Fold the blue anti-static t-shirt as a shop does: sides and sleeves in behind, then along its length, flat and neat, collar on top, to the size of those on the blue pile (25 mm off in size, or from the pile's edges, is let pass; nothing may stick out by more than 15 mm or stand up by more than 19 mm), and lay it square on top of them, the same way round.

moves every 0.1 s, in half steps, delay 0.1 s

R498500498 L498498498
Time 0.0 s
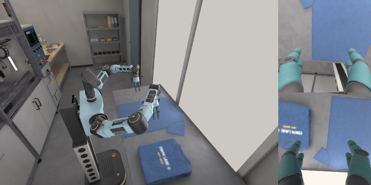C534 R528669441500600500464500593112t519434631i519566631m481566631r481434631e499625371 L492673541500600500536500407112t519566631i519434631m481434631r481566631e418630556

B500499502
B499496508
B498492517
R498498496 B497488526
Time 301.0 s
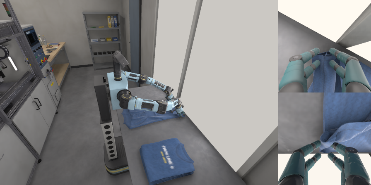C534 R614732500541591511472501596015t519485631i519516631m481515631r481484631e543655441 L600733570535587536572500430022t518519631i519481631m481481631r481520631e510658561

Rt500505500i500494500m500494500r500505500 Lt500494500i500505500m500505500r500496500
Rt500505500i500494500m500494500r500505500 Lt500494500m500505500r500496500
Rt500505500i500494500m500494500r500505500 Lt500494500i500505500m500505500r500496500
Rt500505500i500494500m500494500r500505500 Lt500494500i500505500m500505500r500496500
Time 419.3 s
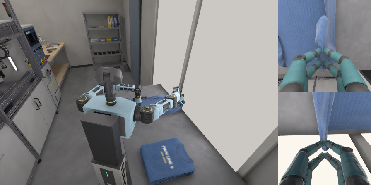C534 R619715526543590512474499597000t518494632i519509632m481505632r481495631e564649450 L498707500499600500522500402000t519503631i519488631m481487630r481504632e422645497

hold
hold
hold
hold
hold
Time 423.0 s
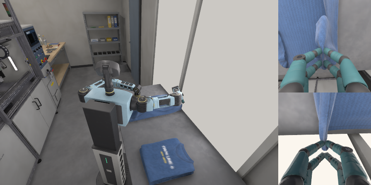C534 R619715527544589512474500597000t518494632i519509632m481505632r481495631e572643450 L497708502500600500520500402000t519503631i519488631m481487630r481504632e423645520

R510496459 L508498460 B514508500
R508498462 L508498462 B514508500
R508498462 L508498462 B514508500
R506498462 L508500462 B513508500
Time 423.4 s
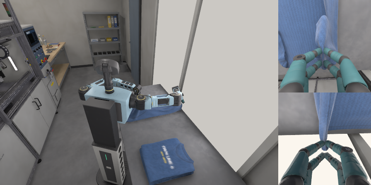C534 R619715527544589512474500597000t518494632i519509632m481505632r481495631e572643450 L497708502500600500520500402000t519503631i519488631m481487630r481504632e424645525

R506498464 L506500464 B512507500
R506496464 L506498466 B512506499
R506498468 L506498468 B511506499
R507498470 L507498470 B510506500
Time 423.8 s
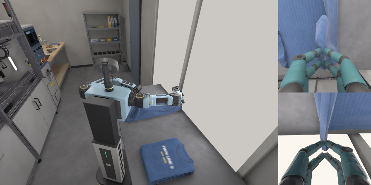C534 R619714526544589512474500597000t518494632i519509632m481505632r481495631e571644450 L497708502500600500520500402000t519503631i519488631m481487630r481504632e426646529

R505498472 L503500472 B509505500
R503496474 L503498474 B509505500
R503498476 L503500476 B508505500
R503498480 L503498480 B507504500
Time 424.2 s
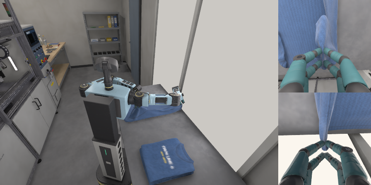C534 R619714526544589512474500597000t518494632i519509632m481505632r481495631e570644450 L497708502500600500520500402000t519503631i519488631m481487630r481504632e427646532

R501498482 L501500484e512508491 B506503500
R501498484 L501498486e508508494 B504502500
R501498488 L501498488 B503502500
R500496490 L500498490 B503501500
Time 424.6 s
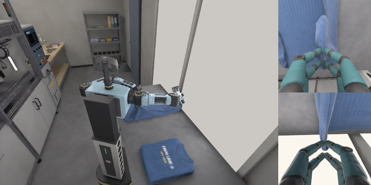C534 R619715526544589512474500597000t518494632i519509632m481505632r481495631e569644450 L497708502500600500520500402000t519503631i519488631m481487630r481504632e428646534

hold
R498498496 L498500496
hold
hold
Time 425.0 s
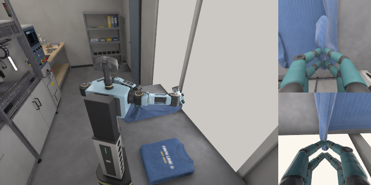C534 R619715526544589512474500597000t518494632i519509632m481505632r481495631e569644450 L497708502500600500520500402000t519503631i519488631m481487630r481504632e428647534

hold
hold
hold
hold
hold
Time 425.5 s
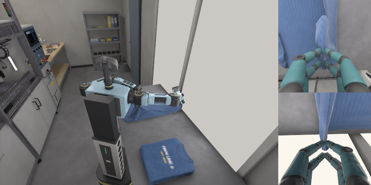C534 R619715526544589512474500597000t518494632i519509632m481505632r481495631e569644450 L497708501500600500520500402000t519503631i519488631m481487630r481504632e428647534

hold
R494498506 L494504506498502500500
R493500516498500500500 L493508514
R491504524496500500500 L489512523496502498500
R489506529496500500500 L489516525494504498500
R489506531496500500500 L487518529494504498500
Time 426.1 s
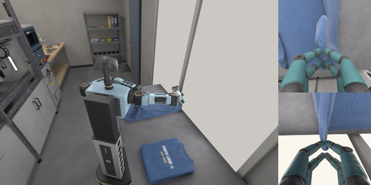C534 R618715528544589511474501597000t518494632i519509632m481505632r481495631e569644453 L497709503500600499519499402000t519503631i519488631m481487630r481504632e427647535

R488508533494500500500 L487522531494504498500
R488512535494500500500 L488524533492506498500
R490514535494498500500 L488526533492506498500
R490516535494498500500 L488528535492506498500
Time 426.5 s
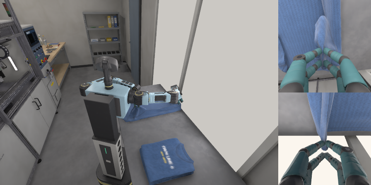C534 R617717534543590508474504597000t518494632i519509632m481505632r481495631e568645460 L495713509501600494516494401000t519503631i519488631m481487630r481504632e423650538

R490518533494500500500 L488530533492506498500
R489520531494500500500 L487532531492506498500
R489522529492500500500 L487532531492506498500
R489524527492500500500 L487534531492504498500
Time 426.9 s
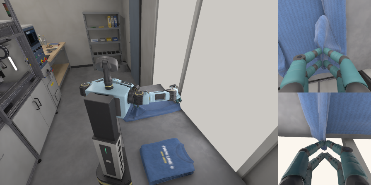C534 R616721540543590504474508596000t518494632i519509632m481505632r481495631e567646469 L493718515501599489512489401000t519503631i519488631m481487630r481504632e419653540

R491526524492500498500 L489534527492504498500
R491528520494500498500t500518491i500474486m500476486r500523486 L489534525494504498500
R493528518494500500500t500516491i500476487m500478487r500521487 L491534522494504498500
R493528516494500500500 L493532520494504498500
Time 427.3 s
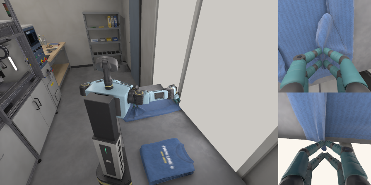C534 R615726545543590500474513596000t518494632i519509632m481505632r481495631e564649478 L492724520501599484510484402000t519503631i519488631m481487630r481504632e416657540

R495528514494500500500 L493530518494504498500
R494526510494500500500r500522488 L493526516496504498500
R494522508 L493522512496504498500t499472480
L494514506
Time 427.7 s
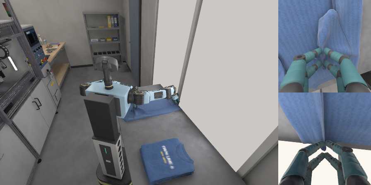C534 R614731548542591496474516595000t518493632i519509632m481505632r481495631e560652485 L491730523501598480507480402000t519503631i519488631m481487630r481504632e415660540

R496504500 L496506502
hold
hold
hold
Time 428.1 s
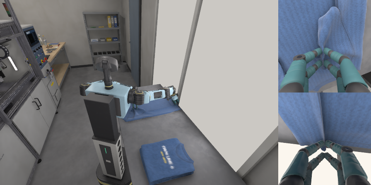C534 R614733548542591495474517595000t518493632i519509632m481505632r481495632e559654487 L490732524502598479506479402000t519503631i519488631m481487630r481504632e415661540

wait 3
R498496498
hold
hold
R498498498
hold
hold
R496496500 L496500502
R494496502500500498500 L494500506498500500500
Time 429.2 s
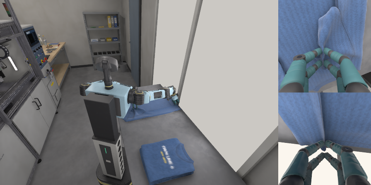C534 R614733548542591495474517595000t518493632i519509632m481505632r481495632e558654487 L490732524502598479506479402000t519503631i519488631m481487630r481504632e415661540

R492498506 L493500512
R492498506 L493498514496500500500
R492498506500500498500 L491500514
R492498506 L491500514496500500500
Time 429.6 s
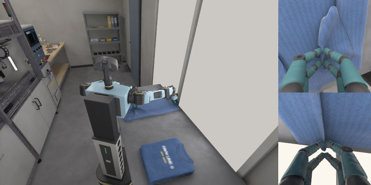C534 R613733550542590495474517595000t518493632i519509632m481505632r481495632e558654488 L490732526502598478506478403000t519503631i519488631m481487630r481504632e414661540

R492498506 L491500512496500500500
R492498504500500498500 L493502512496500500500
R494498502 L493504512496500498500
R496500502498500498500 L494506510496500498500
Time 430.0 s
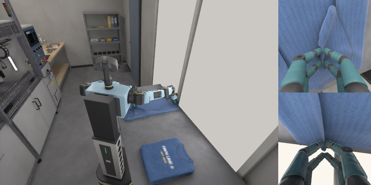C534 R613733551543590495474517595000t518493632i519509632m481505632r481495632e557655490 L489732529501597476506476403000t519503631i519488631m481487630r481504632e413662541

R496502500 L494508508496500498500
R496502500 L496508506496500500500
hold
hold
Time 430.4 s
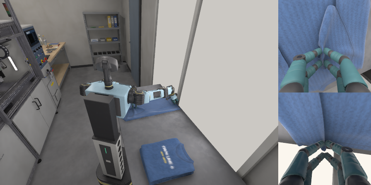C534 R613734552544590494474519595000t518493632i519509632m481505632r481495632e555656491 L488734531502596473506473404000t519503631i519488631m481487630r481504632e412663541

R496498498
hold
hold
hold
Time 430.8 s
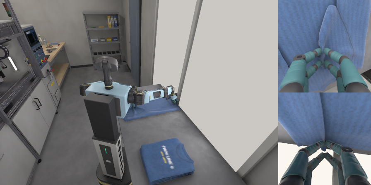C534 R613734552544590494474519595000t518493632i519509632m481505632r481495632e555656491 L488734531502596473506473404000t519503631i519488631m481487630r481504632e413663540

hold
R498496496502500500500t500514493i500480489m500482489r500518489 L496498500504500500500t499476484i500537475m500536477r500464471
R498496496506500502500t500502497i500493495m500496495r500504495 L496498500508500500500t499492493i500521489m500520490r500483487
R496496496508500502500t500489499i500509498m500512499r500488499 L496498498512500499500t500512499i500498499m500498499r500509498
R496496496510500502500t500484500i500514499m500517500r500483500 L498498498514500501500t500519501i500489501m500490501r500519500
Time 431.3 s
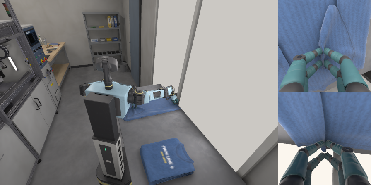C534 R613734552543590496474517595000t518492631i519509631m481506630r481494630e556656491 L488734531502597475506475403000t519505630i519488630m481487630r481505631e412663541

R496496498510500502500t500484500i500516500r500484501 L498500498514500501500t500520501i500486501m500487502r500520500
R498496498510500504500t500492500i500509501 L498498498514500501500t500512500i500489501r500514500
R498496498510500504500t500498500 L498498500514502499500t500503500i500496500m500496500r500505500
R496496498510500504500m500502500 L496498500514500499500
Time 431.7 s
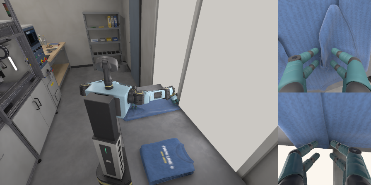C534 R613734552542591501474511596030t518476631i519523631m481522631r481478631e558655487 L488734531501599484506484402032t519525631i519477631m481476631r481524631e413661541

R496496496510500504500 L496500498514500501500m500501500
R498496496510500504500 L496500500514500501500t500499500r500499500
R496496504508498502500e502496498 L498498504512500501500
R494498510506500502500 L497500512510500500500
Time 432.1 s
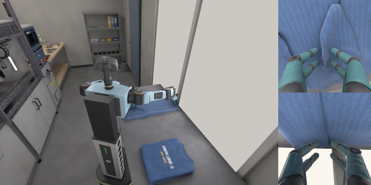C534 R612734552540591507474504596030t518477631i519523631m481523631r481477631e560654484 L488734532501600492506492400031t519523631i519476631m481477631r481523631e413659541

R491498516506500500500 L497500516508500500500
R491498516 L495500518506500500500
R493498514504500500500 L495498518508500502500
R493496514 L495498520508500502500
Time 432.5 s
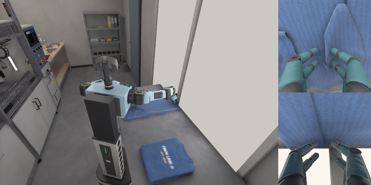C534 R612734555540591509474501596030t518477631i519523631m481523631r481477631e560654485 L488734535500600497506497400031t519523631i519477631m481477631r481523631e414658541

R491496516 L497498520506498500500
R491496516502500498500 L497498520502496500500
R491496516 L495498520
R491494516 L495496520500494500500
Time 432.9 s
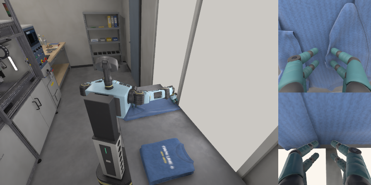C534 R611734558540591511474500596030t518477631i519523631m481523631r481477631e558654488 L487734539500600500507500400031t519523631i519477631m481477631r481523631e414658542

R493486512502500498500 L495490516502492500500
R492478508502500496500 L497482512502492500500
R492470506 L494474510500490500500
R492466504502500496500 L494468508500488500500
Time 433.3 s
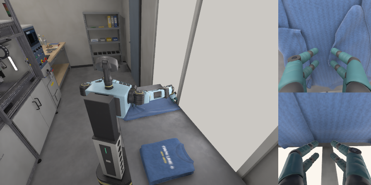C534 R610732561541590511474500596030t518477631i519523631m481523631r481477631e557654489 L487732542500600500512500401031t519523631i519477631m481477631r481523631e413657542

R492460506 L493464510500488500500
R490456506 L493460510500488500500
R490456506500500498500 L493456510500490500500
R490456506 L492454508500490500500
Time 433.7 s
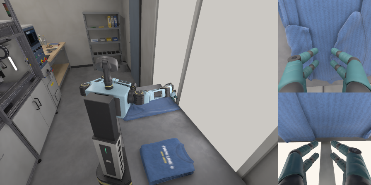C534 R609725562543590512474500596030t518477631i519523631m481523631r481477631e558651488 L486726544500600500519500402031t519523631i519477631m481477631r481523631e412654543

R492458504 L490456506500492500500
R492458504500500498500 L490458504500492500500
R492464504e498484504 L492464502500492500500
R492468502e498482506 L492468502
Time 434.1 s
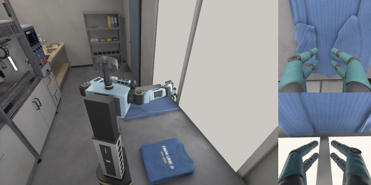C534 R608718564544589512473500596030t518477631i519523631m481523631r481477631e559648487 L485718545500600500524500403031t519523631i519477631m481477631r481523631e410650545

R494480500 L494480500500496500500
hold
hold
L498498498
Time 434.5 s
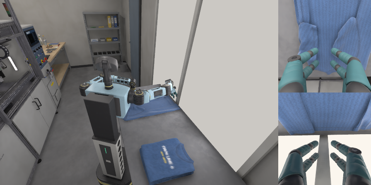C534 R608715564544589512474500596030t518477631i519523631m481523631r481477631e559646487 L485715546500600500526500404031t519523631i519477631m481477631r481523631e408649545

hold
B501500500
B507504500
B518510500
B529517500
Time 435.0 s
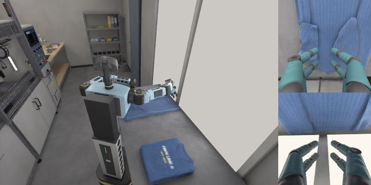C534 R607715565544589512474500596030t518477631i519523631m481523631r481477631e559646489 L484715547500600501526501404031t519523631i519477631m481477631r481523631e408648546

R494500508 B537522500
B542525500
B542524500
B537521500
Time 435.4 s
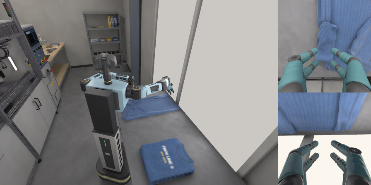C534 R601715586544589511473501596030t518477631i519523631m481523631r481477631e554646506 L478715567500600500526500404031t519523631i519477631m481477631r481523631e403649563

R502496490502500500500 B529516500
B518510500
hold
hold
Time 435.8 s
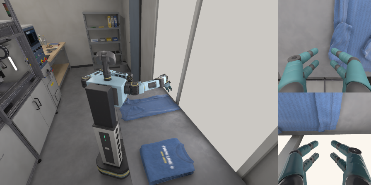C534 R598715597544589512474500596030t518477631i519523631m481523631r481477631e551645519 L475715579500600500526500404031t519523631i519477631m481477631r481523631e399648577

hold
hold
hold
hold
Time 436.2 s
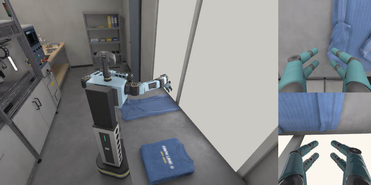C534 R599715596544589512473500596030t518477631i519523631m481523631r481477631e550646519 L476715577500600500526500404031t519523631i519477631m481477631r481523631e399648577

hold
hold
R498500496t500503500i500496500m500496500r500503500 L501498486502500500500t500498500i500502500m500502500r500498500
R496504500t500504499i500494498m500494498r500506498 L503500476506500502500t500496499i500506498m500507498r500494498
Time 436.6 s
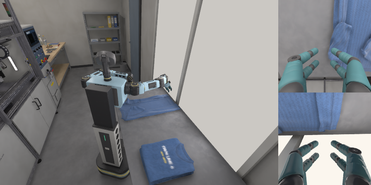C534 R598715596544589512473500596030t518477631i519523631m481523631r481477631e550646519 L475715578500600500526500404030t519523631i519477631m481477631r481523631e399648577

R496510504t500513496i500480493m500480493r500520493 L506504466508500502500t500499500i500501500m500501500r500499500
R496512504t500503499i500494499m500495499r500505499 L508506460510500502500t500494498i500509497m500510497r500491497
R496512502t500510497i500485495m500485495r500514495 L510508455512500503500t500500501i500499501m500498501r500501501
R494514502t500495502i500509503m500509503r500492503 L512510451512500503500t500501501
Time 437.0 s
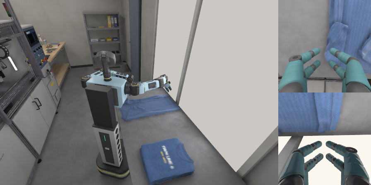C534 R598717597544589512473500596009t518485629i519511628m481511628r481488628e549647521 L477716572499600505526505404020t519519630i519482630m481483630r481517630e402648577

R496514504502500498500i500509503m500509503r500492503 L512512451512500503500
R496516504r500490504 L512514451512500503500
R496516504 L510518453514500503500m500499500
R496516504 L510520455514500503500
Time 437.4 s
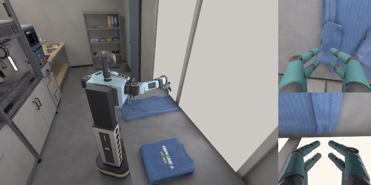C534 R598720598544589512474500596020t518481631i519518631m481518630r481482631e548648522 L479718564496599513526513404025t519521631i519479631m481479631r481520631e407648574

R496514504500500498500 L508522460516500503500
R496514504 L506524462516500503500
R496514504 L506526468516500503500
R496512502 L505526470514500503500
